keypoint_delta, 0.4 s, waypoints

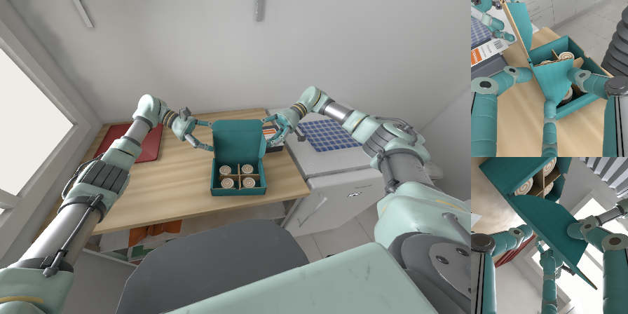R 106 396 436, -77 42 -48, -27 -89 -36, 51, tips 0 -33 146, 30 16 147, -29 17 147. L -83 396 416, 85 43 -29, -16 -32 -94, 50, tips 0 33 146, 28 -17 147, -29 -16 147. Base. Head -15 48. Camera 1399, 0 75 66, 100 0 0

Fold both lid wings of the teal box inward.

R515486460476496589471519569t500500500i497501500m500500500 L494486457524529583491488582t500499500i500500500m501500500 B500500500
